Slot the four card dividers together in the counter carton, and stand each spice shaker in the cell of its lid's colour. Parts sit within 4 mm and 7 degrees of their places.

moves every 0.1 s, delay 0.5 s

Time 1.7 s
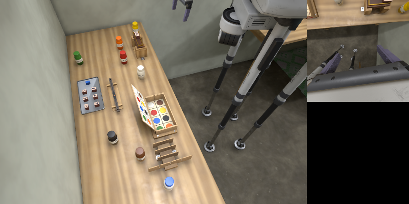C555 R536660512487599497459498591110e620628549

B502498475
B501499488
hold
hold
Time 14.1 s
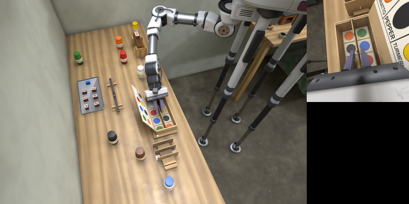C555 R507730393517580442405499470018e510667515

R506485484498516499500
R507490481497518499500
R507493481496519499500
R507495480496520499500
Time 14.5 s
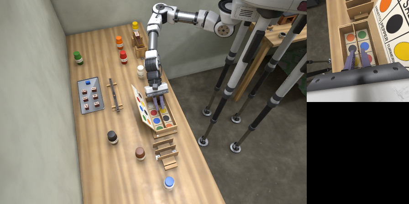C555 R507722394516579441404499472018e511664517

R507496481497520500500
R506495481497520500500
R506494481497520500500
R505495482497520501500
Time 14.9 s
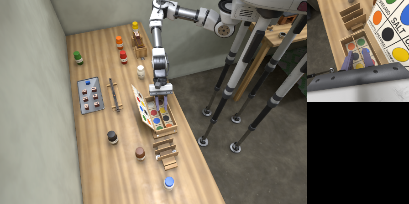C555 R509716387502577436400499495028e510655514

R505495482497520501500
R505495482496521501500
R505496482497521501500
R506496483497520502500
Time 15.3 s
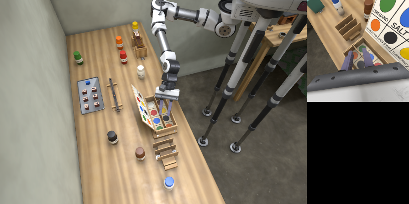C555 R512714379484574435403499523028e508651506

R506495483498520502500
R506496483498520502500
R506496483498520502500
R506497484498519503500
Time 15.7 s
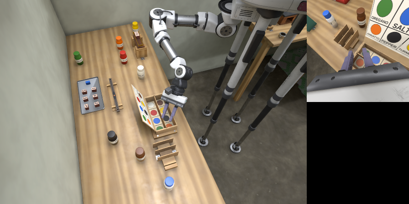C555 R514712371464570439413499550028e506658494

R506497484498519503500
R505501484499519502500e514500454
R504505484499519502500e516496455
R501512486499517503500e518492459
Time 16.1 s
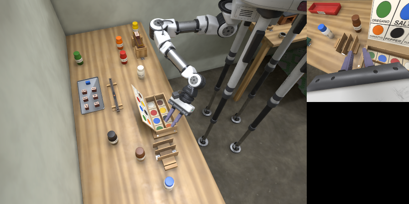C555 R517710364446567449431499573028e507661476

R499518488500514503500e516491467
R497520491500509501500e513493476
R496517495500504500500e507497488
R497511498500501500500
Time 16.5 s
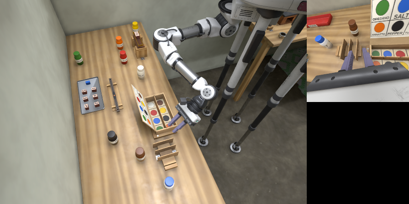C555 R519709357431563465454499589028e511663457

R498504500
hold
hold
R497506498
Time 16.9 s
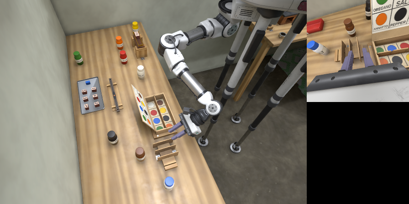C555 R519716353424561477470499595028e518659443

R493512497500501499500
R491515497
R492513497500500500472
R493512498
R494510498
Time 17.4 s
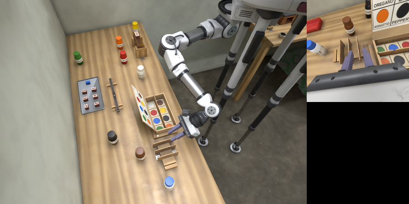C555 R518718353424560477470499595028e518660442

R496506499
hold
hold
hold
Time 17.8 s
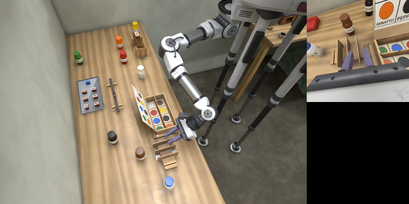C555 R515723351424561478471499596028e519663442

hold
hold
R500489500
R500478501
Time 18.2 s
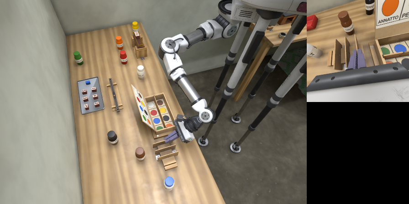C555 R513726351424561477471499596002e519664442

R502464503
R506459509
R515465523
R521478538e492474520
R515489550e490471528
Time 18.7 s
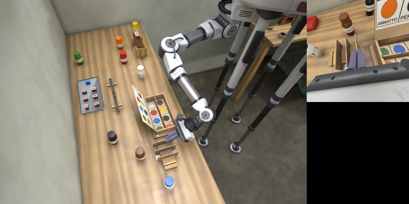C555 R513723351424561477471499596002e518663442

R504495556e487476538
R493499558e485487547
R485498558500501499500e486489555
R480498556
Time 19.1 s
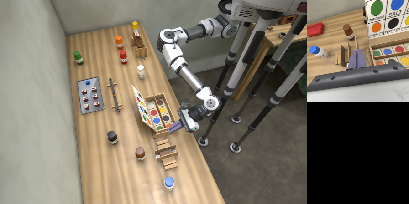C555 R518708357424561477470499595002e517656446

R477498554
R478503548500500500500
R480508540
R487514526
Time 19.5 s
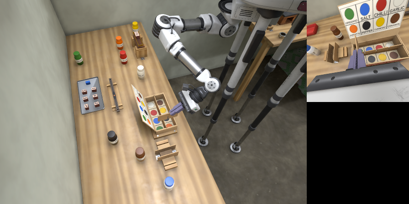C555 R518706380424561477470499595002e511646461

R493515514
R498511505500500499500
hold
hold
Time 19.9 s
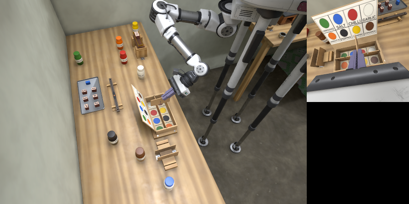C555 R509706401425561477471500596002e508643486

hold
R499504499500500501500
R499508498501500502500
R499512499e499503491
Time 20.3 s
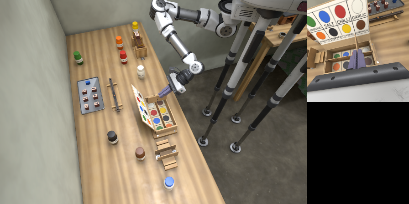C555 R507711407425562477471500596002e508645495

R500514499
R500516500
R500519500
R500520500
R500520500
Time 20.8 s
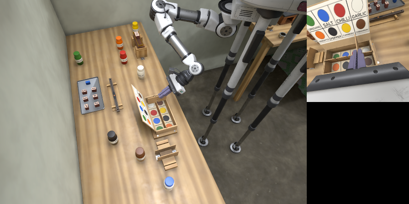C555 R506712407425561477471500596002e508646493

R500516500
R500513500
R500509499500501499500
R500505499500501499516
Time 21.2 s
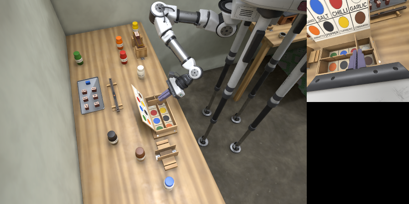C555 R506719406424561477470498596002e507649491

hold
R500502500
hold
hold
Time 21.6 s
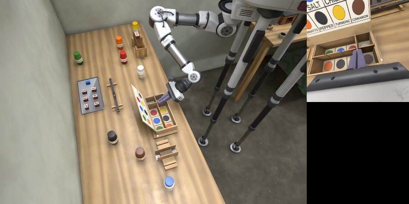C555 R506725406424561477470498596002e506653490

hold
hold
hold
R503492501e501491499
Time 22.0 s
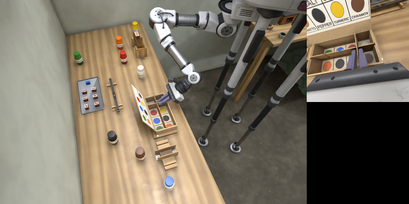C555 R506727406424561478471498596016e506654489

R505483501e501488502
R506477497e502486498
R506476491500500501510
R508479476
R511483461
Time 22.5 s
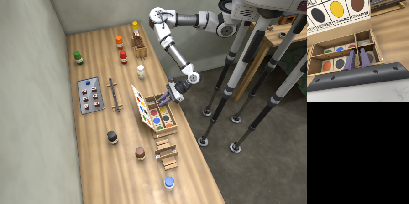C555 R506727406424561478471499596018e506654489

R513488451
R514490448500499500500
R514492448e510502451
R514493448e512502453
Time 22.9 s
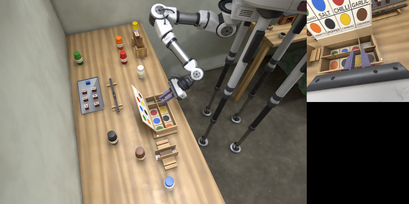C555 R509717404424561478471499596018e507649488

R513494447e516503452
R513496447
R512500449
R509504452
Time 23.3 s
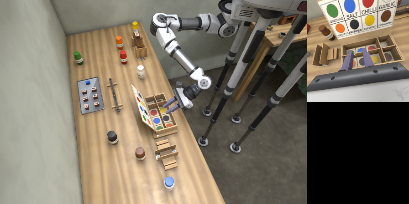C555 R514712384424561478471498596028e508650470

R505511459
R502517467
R498518479
R497517489
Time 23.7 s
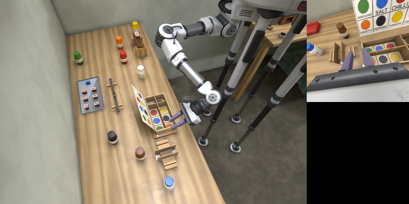C555 R520710362424561478471498596028e515652450

R497510497
R499504499
hold
hold
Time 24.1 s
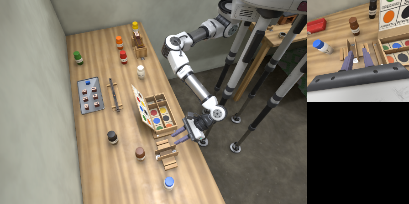C555 R522715346423560478471498596028e522656436

R495505499
R491510498501500499500
R490512498
R492511497500500499472
R492510497
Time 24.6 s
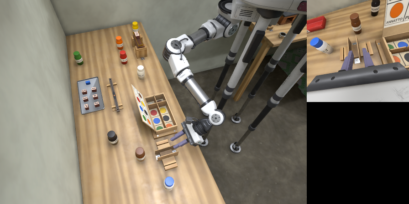C555 R521718344423560477471499596028e524659434

R493509498
R496505499
R499502500
hold
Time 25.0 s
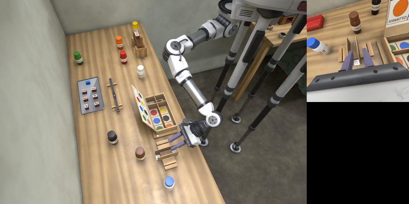C555 R518721344424561478471498596028e523661435

hold
hold
hold
R500491500
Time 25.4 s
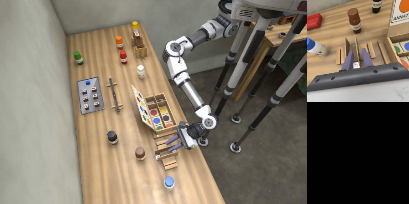C555 R515725343424561478471498596018e523663435

R500480501
R502467504
R504461510
R509464523e492475515
R514473536
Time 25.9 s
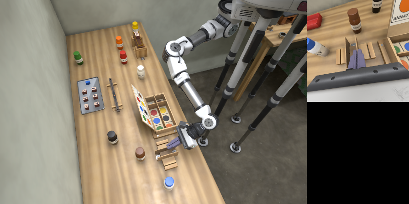C555 R515725343424561478470499596001e523663435

R515484547
R511493553
R503496555
R494497554
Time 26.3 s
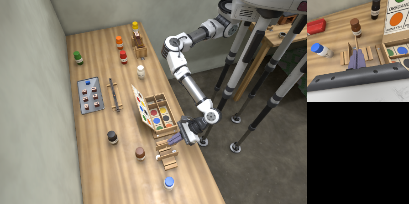C555 R516714344424561477470499596001e522657437

R485497552499500499500
R478498550
R475502542e491492550
R478508533
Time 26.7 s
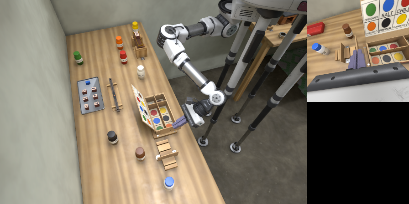C555 R522706362424561477470499595001e516650449

R485514520
R493516509
R498511503
hold
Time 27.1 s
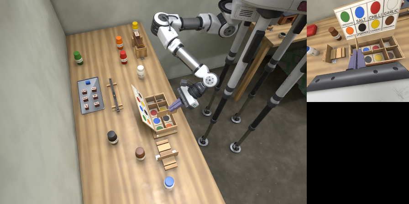C555 R517704384425562476470500595001e509647470

R500500500
hold
hold
hold
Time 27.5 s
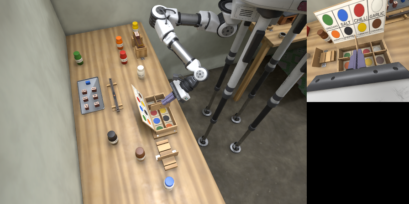C555 R510709393425562477470500595001e507647481

R500505500501501501500
R500510500
R500513500
R500514500
R500517500
R500519499
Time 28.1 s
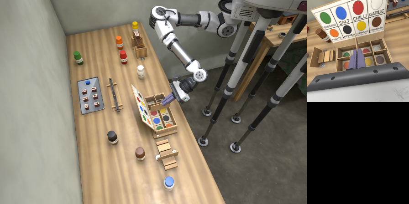C555 R510710394425562477470500595001e507648481

R500521500
R500520500
R500517500
R501513500e501505495
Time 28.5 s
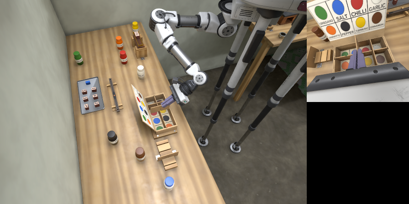C555 R510715394424561478471499596001e507650479

R500509500
R500505500500500499516
hold
hold
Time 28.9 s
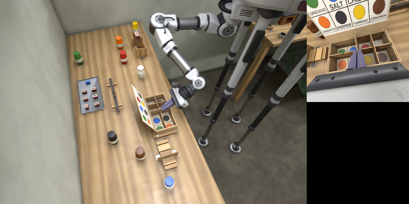C555 R510723394424561478471499596001e507655477

hold
R500502500501500500500
hold
hold
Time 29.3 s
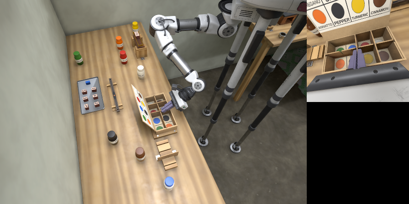C555 R510726394424561478471499596001e507657476

hold
hold
R503491501
R505482500
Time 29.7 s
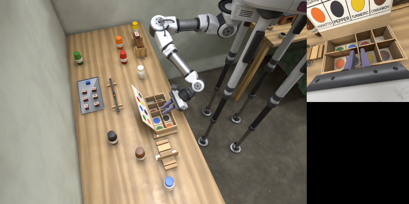C555 R510727394424562478471498596017e507657476

R506476495
R507475486500500500510
R510478470499500501500
R512483455
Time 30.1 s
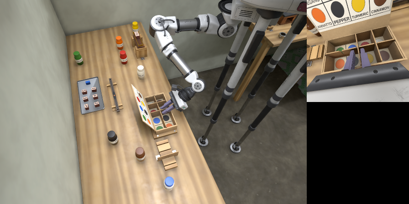C555 R510726394424562478471498596017e507657476

R514488446500500502500e513499449
R514490444500500502500e517498448
R515492443499500502500
R514494443
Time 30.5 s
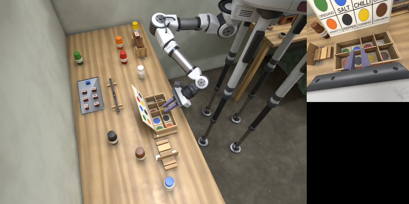C555 R513717390424562478471498596017e507653474

R513498444499499501500
R511502446499499502500
R507509453
R503516462
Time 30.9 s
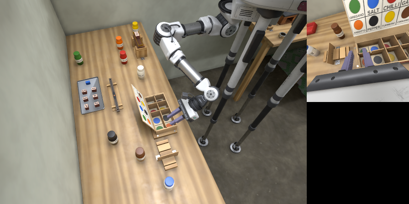C555 R519711368423559478471498596027e513652455

R498520475
R496518487
R496511496
R499504499
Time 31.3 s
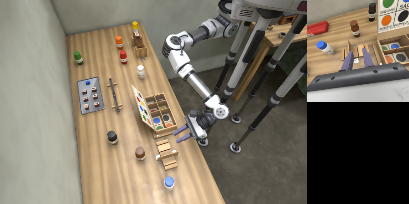C555 R524711345421557477471498596027e523655436

hold
hold
R495506499500500501500
R492511498
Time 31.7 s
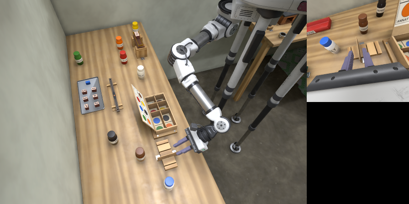C555 R523718336421557477471498596027e529661427

R491513498
R491511498500500500472
R492510498
R493509498
R496506498
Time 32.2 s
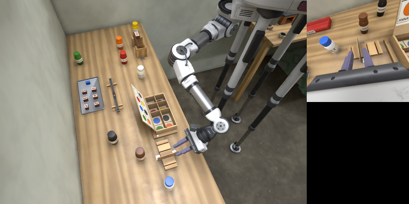C555 R523719335421557477471499596027e529662427

hold
hold
hold
hold
